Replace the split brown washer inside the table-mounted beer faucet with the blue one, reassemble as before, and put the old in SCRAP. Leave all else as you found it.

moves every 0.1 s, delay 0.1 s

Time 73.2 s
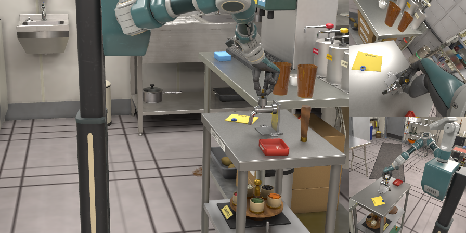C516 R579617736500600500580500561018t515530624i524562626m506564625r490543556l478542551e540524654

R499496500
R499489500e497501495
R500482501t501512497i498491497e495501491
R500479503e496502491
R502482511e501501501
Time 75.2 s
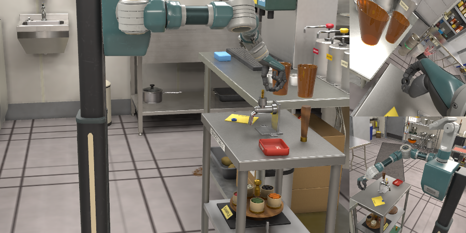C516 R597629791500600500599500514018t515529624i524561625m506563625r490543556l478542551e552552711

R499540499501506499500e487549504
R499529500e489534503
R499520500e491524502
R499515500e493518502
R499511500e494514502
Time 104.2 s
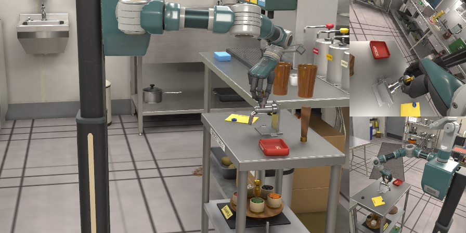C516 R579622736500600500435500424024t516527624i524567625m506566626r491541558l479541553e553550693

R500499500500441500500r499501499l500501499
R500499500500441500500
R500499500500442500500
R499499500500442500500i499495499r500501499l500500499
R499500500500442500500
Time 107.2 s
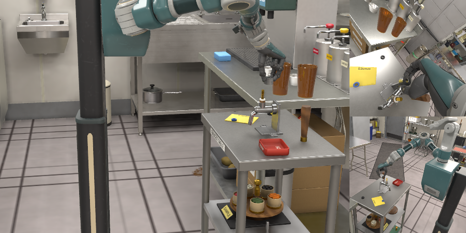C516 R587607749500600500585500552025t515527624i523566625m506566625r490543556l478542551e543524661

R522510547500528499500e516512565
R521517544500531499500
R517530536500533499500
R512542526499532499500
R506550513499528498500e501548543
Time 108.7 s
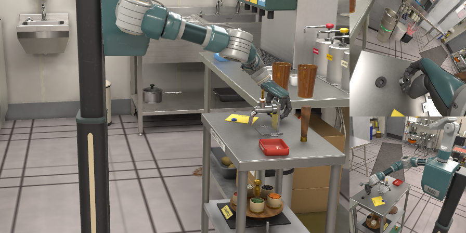C516 R601649772500600499595499469024t515527624i524566625m506566625r490543556l478542551e549572707

hold
Rt501509498i499496499m500495498
Rt500503500i500499500m500498500
R499499500t500499500i500501500m500501500e499505499
Rt500499500i500502500m500502500e498508498
R498499500t500499500i500502500m500502500
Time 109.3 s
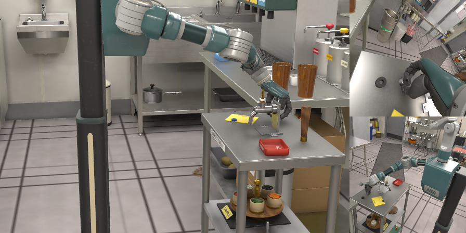C516 R601649772500600499595499470027t515525624i524567625m506567625r490543556l478542551e549573706

R499498500t500498500i500503500m500503500e498507498
R499495500t500497500i500503500m500503500e498507497
R499486500m500503500r500499501l500500501
R499474501m500503500r500498503l500499504
R499461501500498500500i500501500r500497505l501497504
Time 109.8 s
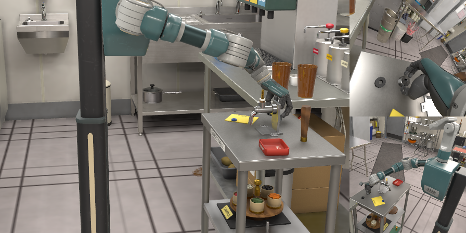C516 R601647772500600499595500469033t515522624i524571625m506571625r490543556l478542551e548575705

R498452500500495500500m500501500r500498506l500499504
R498447498500491499500r500500504l500500502
R496448495500488499500r500500502l500500502
R491452486500484499500r500500502
R486458475500481499500r500500502l501500502e503480452
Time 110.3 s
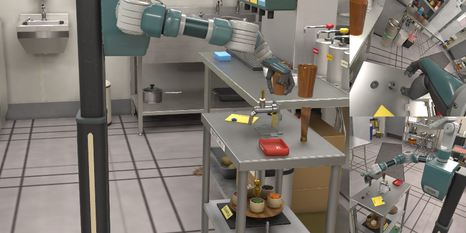C516 R600620771502600500599498483035t515522624i524572625m506572625r490541563l478540556e553558693

R480470464500479500500r500500502e498486441
R477482458500478500500r500500502l500500502
R475491455500479499500
R474495454500481499500
R475496456500484500500l501500501
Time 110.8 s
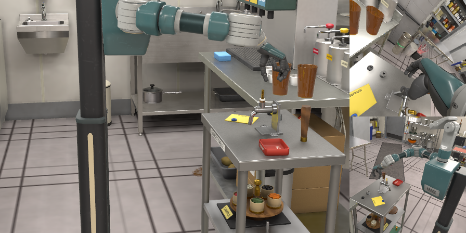C516 R589609751504600501598496520035t515522624i524572625m506572625r490540566l478539559e546552661

R477499460500487500500
R483508472500491500500
R490517485500495500500
R496523496500498501500
R499525500
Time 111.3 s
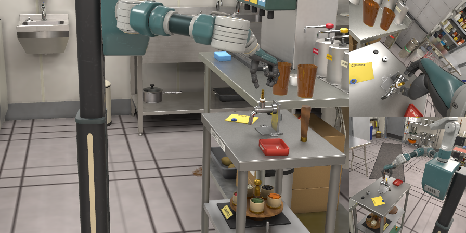C516 R580611737505600502593495537035t515522624i524572625m506572625r490540566l479539559e538553646

R499524501
R498520500
R499512500
R499506501
hold
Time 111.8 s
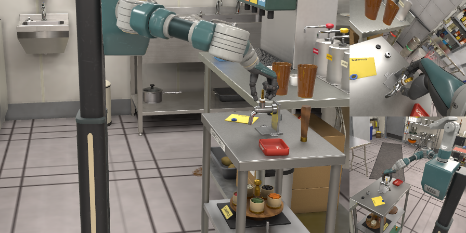C516 R579622736504600502593496537035t515522624i524572625m506572625r490540566l479539559e537559646

hold
hold
R499500501t500505500i500496500m500495500
hold
R498501501i500496500m500495500
Rt500504500i500496500m500495500
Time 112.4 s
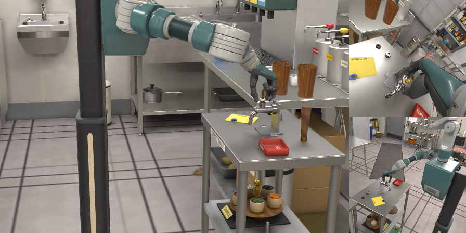C516 R580623736504600502593496537028t515526624i524568625m506568625r490540566l479539559e537559646

Rt500503500i500496500m500495500
R499500500t500503500i500496500m500495500
Rt500504500i500496500m500495500
R499500501i500496500m500495500
Rt500504500i500496500m500494500
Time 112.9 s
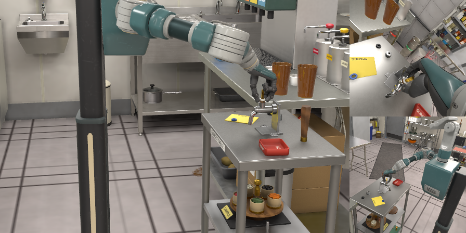C516 R579623736504600502593496537018t515530624i524563625m506562626r490540566l479539559e537560646

Rt500499500i500495500m500499499
Ri500495500m500500499
Rt500504499i499499500m500497499
Rt501508498i499500499m500494498r500500498l500500498
Ri499499499r500500497
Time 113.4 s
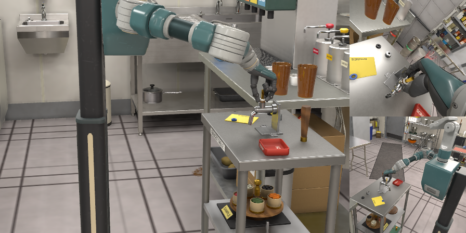C516 R579623736504600502593496537014t515531624i524559626m506560626r490540566l479539559e537560646

Ri499497499m500495498l500500497
Rt500505499r500500497
Rr500500497l500500498
Rl500500498
hold
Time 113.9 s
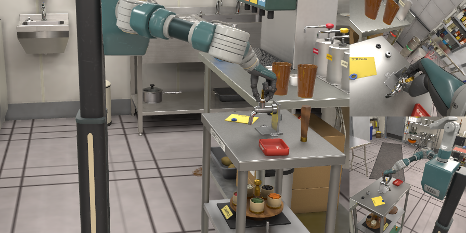C516 R579623736504600502593496537013t515531624i523559625m506559626r490540562l479540556e537560646

R499499501t500506499i500498499r500501498l500501498
R498492501
R498484501
R499480501
R499479501
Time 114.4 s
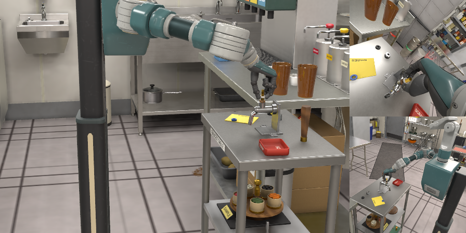C516 R579618736504600502593496537013t515532625i524559625m506559626r490541559l478541553e537557646

R498479501
R498479500
R494483495500501500500
R488488489500504500500
R477495479500510500500
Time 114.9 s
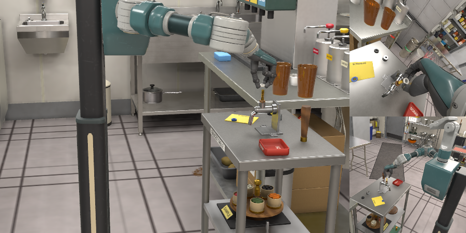C516 R577609734504600502593496535013t515531625i524559625m506559626r490541559l478541553e536552643

R469503471499518500500
R465512467499526500500
R467521469500533500500t501507498m499494498r499501499l500500499
R476533477500537500500t501508497r499501498l500501499e505526512
R485545487499539500500t500509497l500501498e513533525
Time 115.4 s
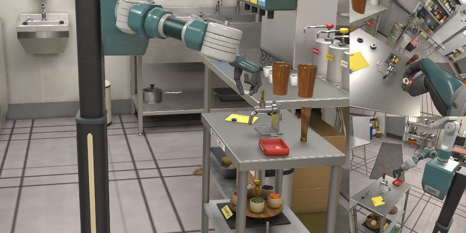C516 R562615720505600501600495495012t515532625i524559625m506558626r490542559l478541553e532557638

R493552495499536500500i499497499r500501498e517528535
R496553500499532500500e518518538
R499550501499525500500m500494497e516510534
R499544501499517500500e512507528
R499533500499509500500e509501519
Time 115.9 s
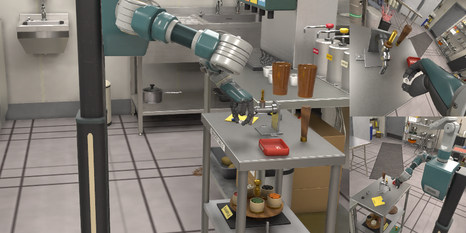C516 R560643718504600497581495442012t515532624i523560625m505558625r490543556l478542551e541569657

R498522500500504500500e504502511
R499516501
R499514501t499505499i500498500m501496498
R499508501r500500501l501500501
hold
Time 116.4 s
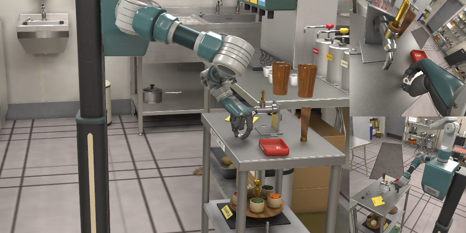C516 R559651718504600498579496439012t515532624i524560626m506559626r490543557l478542551e542571660

Rt501507499i499497499
Rt501508498m499494498
Rt501506499m499496499
Rt500502500i500499500m500499500
R499500501t500499500i500501500m501501500
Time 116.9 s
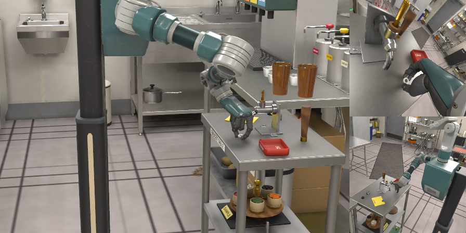C516 R559651718504600498579496439012t515532624i523560625m506559626r490543558l479542552e542571660

Rt500498500i500502500m501501499
R499499501t500497500i500502500m500502499
Rt500497500i500502500
R499496501t500493500i500506500m500507500r500499501l500499501
R499485501t500492500i500507500m500508500r500500502l500498503
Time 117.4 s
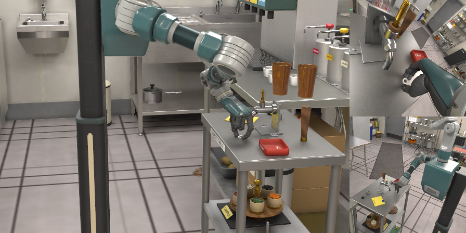C516 R560651718504600497579496439018t515529624i524563626m507562625r490543558l479542552e542571660

R499472501500499500500t500495500r500497504l500499502
R499459501500495500500t500499500r500497504l500499502
R499450500499490500500r500498504l501498503
R499445501499483500500r500500502l501498503
R500446502500477500500r500500502
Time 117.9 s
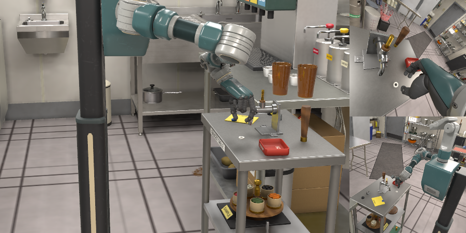C516 R560630718504600498587495450031t515524624i524569626m507570625r490539563l479538557e543557654

R506449508500470500500r500500502l500500502
R514454516500466500500
R524467527500464500500
R531480534500464500500r500501501l500501501
R534490536500468500500
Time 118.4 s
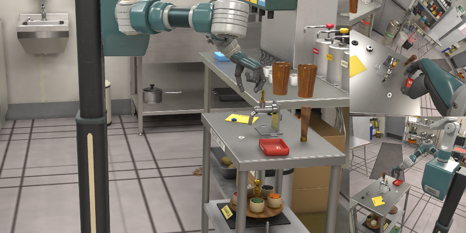C516 R569610727504600500600496507031t515524624i524569626m507570625r490540565l479538559e538541645

R531497533500474500500
R520510522501481500500
R509521511501487500500
R502528503
R499527501
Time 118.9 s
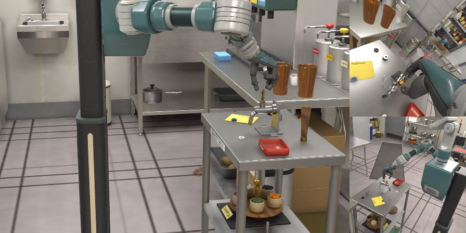C516 R579615736504600501593496538031t515524624i524569626m507570625r490540566l478539559e540543648

R499525502
R499521502
R499514501
R498507500
hold
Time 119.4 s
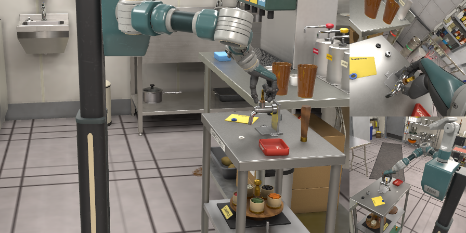C516 R579624736504600502593496537031t515524624i524569626m507570625r490540566l478539559e540549649

hold
hold
R499500501500499500500t500503500i500496500m500497500
Rt500505500i500494500m500495500
R499501501i500494500m500495500
Rt500504500i500493500m500495500
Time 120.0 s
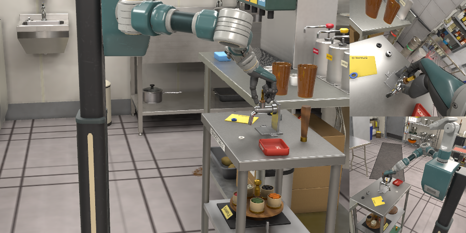C516 R579625736504600502592496538022t515528624i524564626m507565625r490540566l478539559e540549649

Rt500504500i500493500m500495500
Rt500504500i500493500m500495500
Rt500499500i500497499m500499500
Rt501506498i499495498m499497498r500500499
Rt501513496i498492497m499494497r500500497l501500497
Rt502517495i498491497m499492497
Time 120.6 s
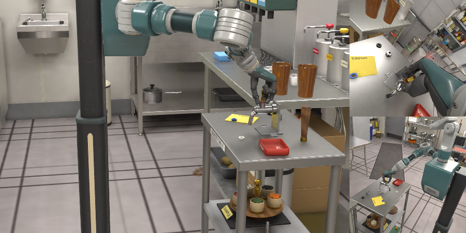C516 R579625736504600502592496538016t515530624i525560626m506562626r490540566l478539559e540549649

R498499500t501509498i498494498m500496499r500500497
R499494500t501507498m500496498r500500497l500500498e501493501
R499488501t501508498i499494498m500495498l500500498
R499482501t501509497i499493497m500494497r500500497l500500498
R499480501t501512496i499491497m500493497l500501498
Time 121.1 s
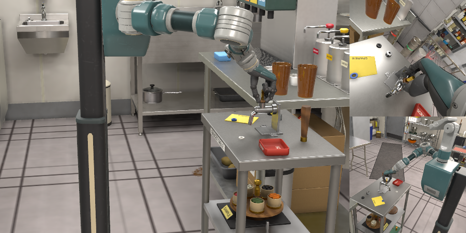C516 R579623736504600502592496538012t515533624i524559626m506561625r490540561l479539555e540547649

R498482501r500501498
R500483501t500504499i499497500m500499500r500501498l501501498
R500482501t500505498i499497499m500498499r500501498l500501498
R500482500500502499500t500507498i499497499m500497499
R500484496500504500500t500508497i499496498r499501498
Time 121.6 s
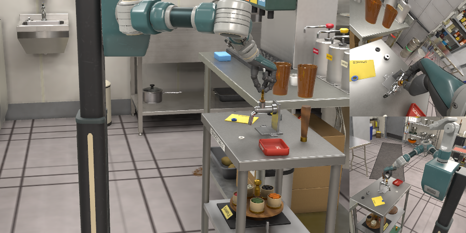C516 R579614736504600502592496538000t516539622i523553624m506556623r490541558l479540553e539542648

R500487489499507500500t501507498i499496499m500497500l500501499
R501493477499511500500t499493504i501502502m501503503r500499509l501498508
R500498479500509500500t499495504i501500502m501500503
Rt499498503i501498501m500499502
R499500500500501500500t500504501m500496501l500500502
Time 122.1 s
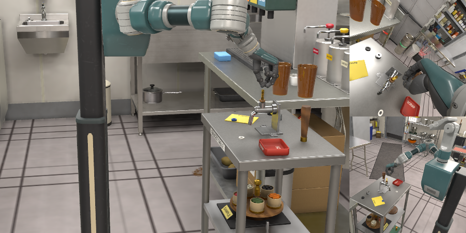C516 R579608728504600501597495525001t515538624i524553626m507555625r490540565l479539559e536539643

Rt501504499m500499499
R499500502t501510497i499495498m500495498r500500498l500500498
Rt502516494i498492497m499492496r500500497l500500497
Rt502517493i497491496r500500498l501500498
R498499506500499500500t502511495i498496498m499496497
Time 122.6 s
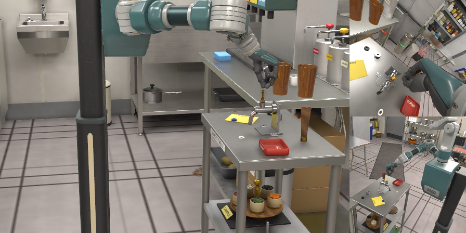C516 R580609728504600501597495525000t515543624i524550625m506550625r490540564l479539557e536540643

R498499514500498500500t501497499i501507500m500507500r500500501l500500501
R498501519500495500500t500484501i502517501m500517501r500500502l500500502
R498504519500493500500t500480501i502519501m500518501
R498510513500493500500t500484501i499513500
R498517507500493500500m500505500l500500501
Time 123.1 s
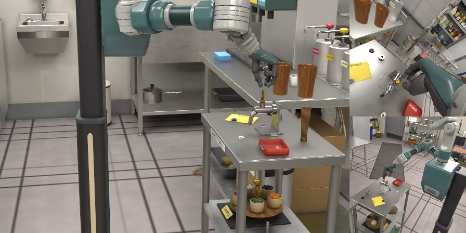C516 R580609735504600502595496531017t515532624i525564626m506564625r490540565l479539559e539540647

R498522503500495500500
R499523502
R499521502
R498519501
R498513501
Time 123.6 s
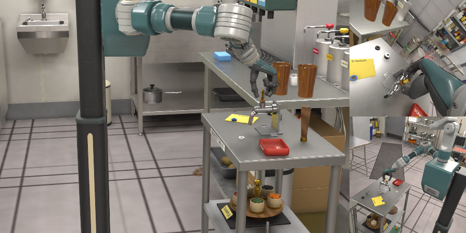C516 R579620736504600502593496537030t515524624i523569625m506569625r490540566l479539560e540546649

R499508501
hold
hold
hold
R498500500500499500500t500503500i500497500m500497500
Rt500504500i500496500m500495500
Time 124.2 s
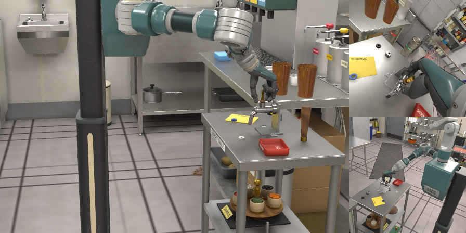C516 R579624736504600502593496537030t515524624i523569625m506569625r490540566l479539560e540549649

R498501500t500504500i500496500
Rt500504500i500496500m500495500
Ri500496500m500495500
R499500501t500503500i500496500m500495500
Rt499503500i500495500m500495500
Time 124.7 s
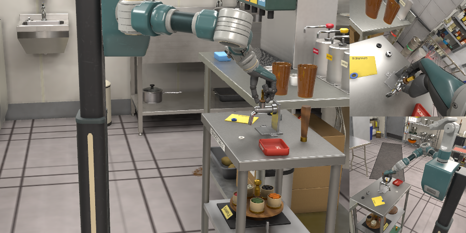C516 R579624736504600502592496538018t516530624i523563625m506562625r490540566l479539560e540549649

Rt499503500i500495500m500501500
Rt500499500i500499500m500499500
Rt501510497i499495498m500494497r500500499l500500499
Rt502519493i498491496m500488495r500500497l500500497
Rt502520493i498490496l501500497
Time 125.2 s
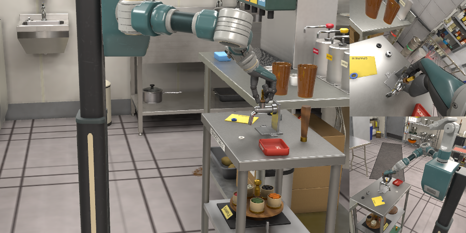C516 R579624736504600502592496538013t515532624i524560625m506561626r490540565l479539559e540549649

Rt502520493m499488495r500500497
Rr500500497l501501497
R498499501
R499498500r500500497
R499497500t502518493r500500497l500500498
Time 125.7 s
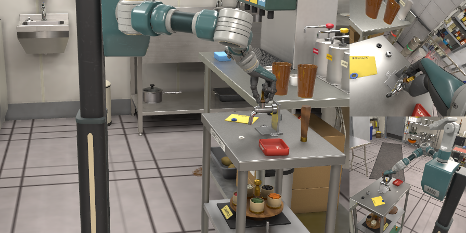C516 R579624736504600502592496538011t515534624i523559625m505561626r491540561l479540555e540549649

R499496501t502521492i498489496m500486493l500500498
R499494501t503524490i498487495m500485492r499501498l500500498
R499493501t503526488i498486494m500483491r499501498l500501498
R499492501t503526489
R499493501m500486493r500501499l500501499
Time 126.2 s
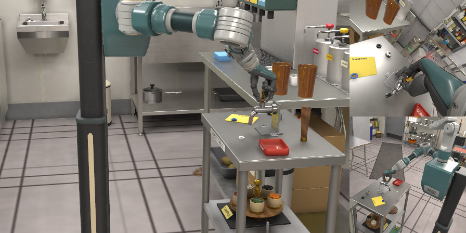C516 R579623736504600502592496538009t516535623i524559625m505559625r490541557l479540552e540548648

R499493501r500502499l500501499
hold
R499496501
R499497501
hold
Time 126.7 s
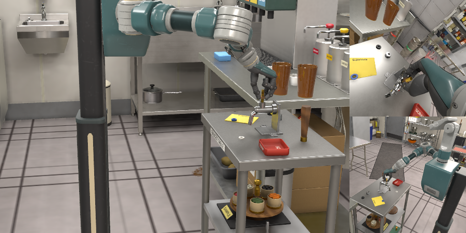C516 R579621736504600502592496538009t516534623i524558625m504558625r490543556l478542551e540547648

hold
R499497501
R499495501
R499494501t501526488i497487495
R499493501
R499492501
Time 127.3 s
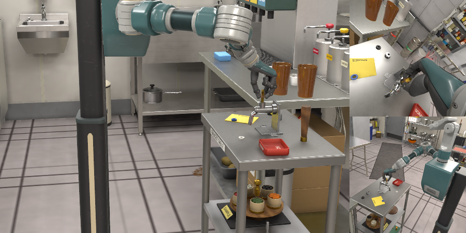C516 R579620736504600502592496538009t516534623i524558625m504558625r490543556l478542551e540546648

R499491501
R499490501
R499491501
R499494501
hold
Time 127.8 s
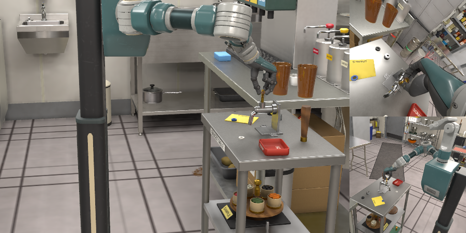C516 R579616736504600502592496538009t516535623i524558625m504558625r490543556l478542551e539544648

hold
R499492501e499493499
R499486500e498489498
R499482500e498487499
R499483497e496490495
